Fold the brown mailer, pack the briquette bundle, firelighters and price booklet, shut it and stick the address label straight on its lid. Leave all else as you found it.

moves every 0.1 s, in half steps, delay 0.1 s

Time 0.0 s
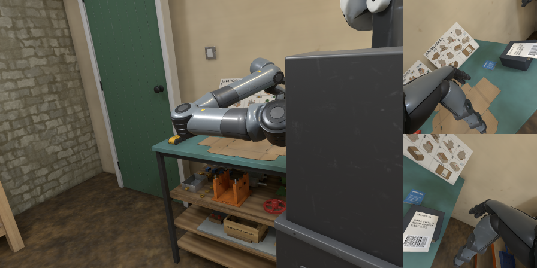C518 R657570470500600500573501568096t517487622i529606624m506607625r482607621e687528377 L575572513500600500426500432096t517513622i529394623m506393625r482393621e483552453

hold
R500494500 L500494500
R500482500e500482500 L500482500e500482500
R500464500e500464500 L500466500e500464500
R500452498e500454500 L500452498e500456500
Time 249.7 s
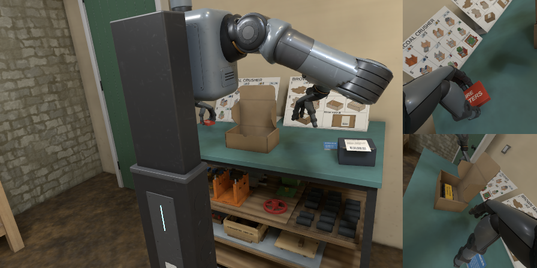C518 R599583518498600504468495595096t516487622i529605624m506607624r482607621e592528408 L500600633502600501413502450048t517487623i526423624m506422624r485422621e425545552

L503440437497506505500
L507470401494508507500
L508490377494508511500
L508498369496510511500
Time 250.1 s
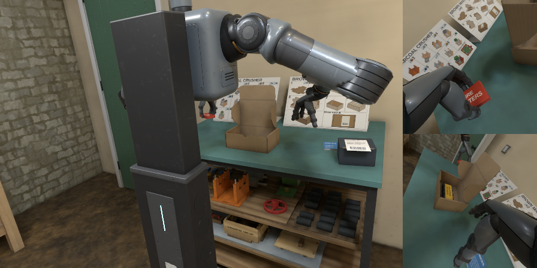C518 R599583518498600504468495595096t516487622i529605624m506607624r482607621e592528408 L501589617497600499411497454048t517487623i526423624m506422624r485422621e416544548

L509502365496510511500
L510502365493510513500
L511502363491512512500
L512500366494510511500
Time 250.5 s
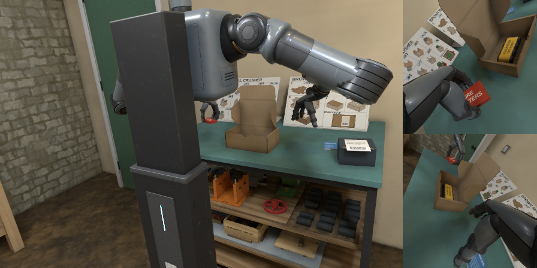C518 R599583518498600504468495595096t516487622i529605624m506607624r482607621e592528408 L503589588488599496409488461048t517487623i526423624m506422624r485422621e409547540

L523502374494504509500
L539502384497496505500
L571502407500480500500
L599502427503466495500
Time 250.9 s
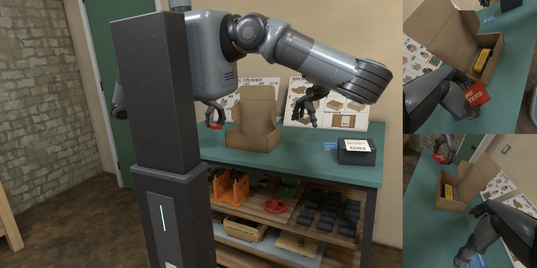C518 R599583518498600504468495595096t516487622i529605624m506607624r482607621e592528408 L509589561483598494410482461048t517487623i526423624m506422624r485422621e409551533

L615500441504460489500
L617502451507456487500
L613506477514452484500
L606510502516454483500
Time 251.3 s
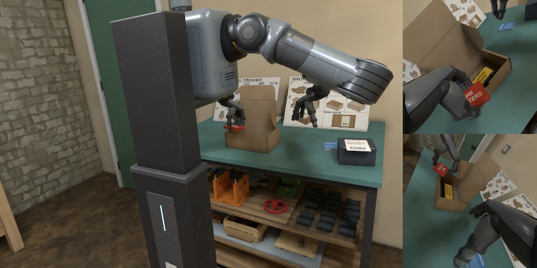C518 R599583518498600504468495595096t516487622i529605624m506607624r482607621e592528408 L534590550493600494425491434048t517487623i526423624m506422624r485422621e430562527

L586524527513466486500
L563536542508482493500
L532528533503492497500
hold
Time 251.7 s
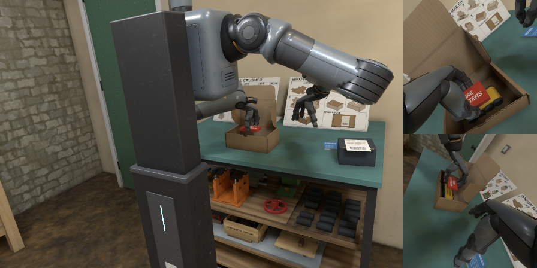C518 R599583518498600504468495595096t516487622i529605624m506607624r482607621e592528408 L551595555500600501441501419048t517487623i526423624m506422624r485422621e447564524

hold
hold
hold
hold
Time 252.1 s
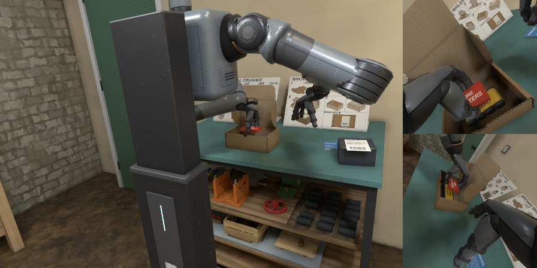C518 R599583518498600504468495595096t516487622i529605624m506607624r482607621e592528408 L551596556501600501441502419048t517487623i526423624m506422624r485422621e448564524

L500502502
L500502502
hold
hold
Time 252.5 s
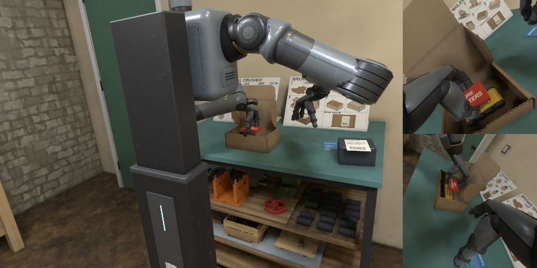C518 R599583518498600504468495595096t516487622i529605624m506607624r482607621e592528408 L551596557501600501441502419048t517487623i526423624m506422624r485422621e448564524

hold
L500520500
L500540502
L500548502
L500542500
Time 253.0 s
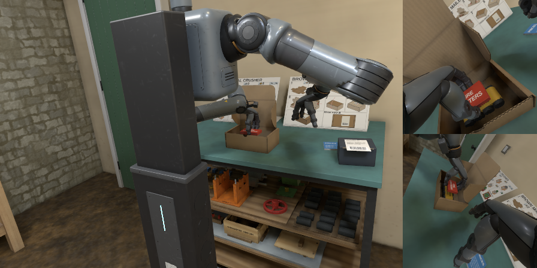C518 R599583518498600504468495595096t516487622i529605624m506607624r482607621e592528408 L551600557501600501441501419048t517487623i526423624m506422624r485422621e448564524

L500524498
hold
L500500500
hold
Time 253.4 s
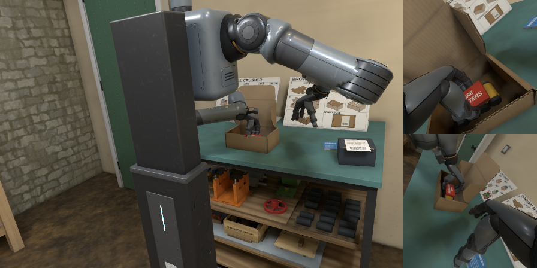C518 R599583518498600504468495595096t516487622i529605624m506607624r482607621e592528408 L551606557501600501441502419048t517487623i526423624m506422624r485422621e447564523

hold
hold
hold
L500498498
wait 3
L498502500
L498506500
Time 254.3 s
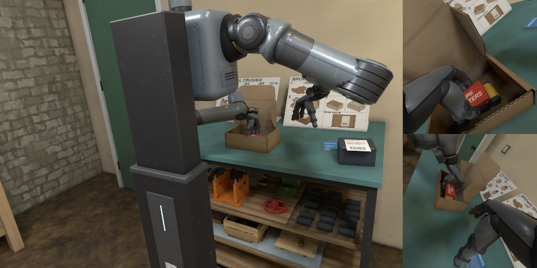C518 R599583518498600504468495595096t516487622i529605624m506607624r482607621e592528408 L551606557501600501441502419048t517487623i526423624m506422624r485422621e447564523

L500510500
L500510500
L500500500
hold
hold
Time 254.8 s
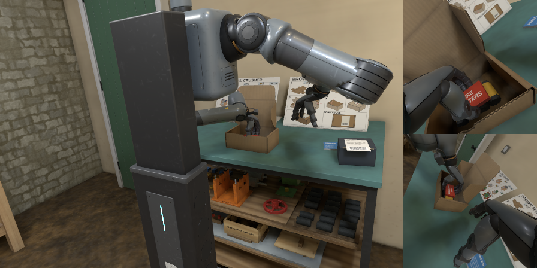C518 R599583518498600504468495595096t516487622i529605624m506607624r482607621e592528408 L551607556501600501441502419048t517486623i526423624m506422624r485422621e447564523

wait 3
L500500500t500493500r500501500
Lt500496500i500502500m500501500
Lt500500499i500499500m500499500r500499500
Lt500501500
Lt500501500i500498500m500498500r500498500
Lt500502500i500498500m500497500r500497500
Lt500503500i500497500m500496500r500496500
Lt500504500i500495500m500495500r499494500
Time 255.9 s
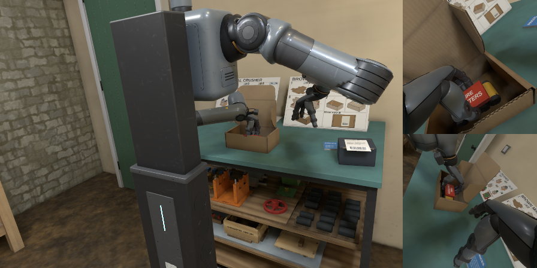C518 R599583518498600504468495595096t516487622i529605624m506607624r482607621e592528408 L551607556501600501441502419052t516489623i527420624m506420624r484420621e447564523

Lt500502500
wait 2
Li500499500
hold
L500490500
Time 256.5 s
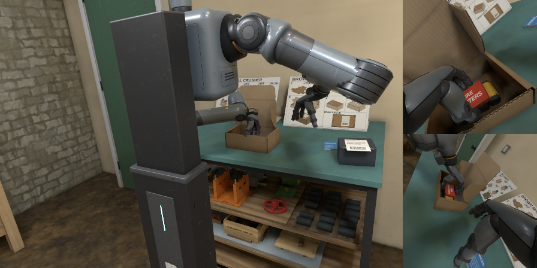C518 R599583518498600504468495595096t516487622i529605624m506607624r482607621e592528408 L551607556501600501441502419060t516492623i527416624m506415624r484414621e447564523

L500476500
L500456500502500500500
L498436500e503496515
L498444500e501494523
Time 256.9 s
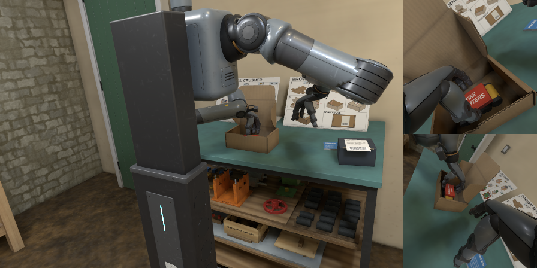C518 R599583518498600504468495595096t516487622i529605624m506607624r482607621e592528408 L551602557501600502441502419060t516492623i527415624m506415624r484414621e447564523

L500472500
L500494500500500500500
hold
Ri500499500m500499500r500499500
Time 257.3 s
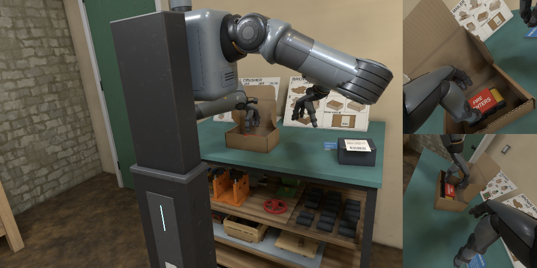C518 R599583518498600504468495595096t516487622i529605624m506607624r482607621e592528408 L551595557501600502441503419060t516492623i527415624m506415624r484414621e448563526

R507500504500516500500t500505502i500495501m500494500r501494500 L476490487497510503500
R523502509500542500500t500510501r501490500 L439476469492524509500
R530502511500560500500t500506501i500498499m500494500r500495500 L411474467487538512500
R530500511500564500500t500505500m500494500r500495500 L400484479487550514500e403480524
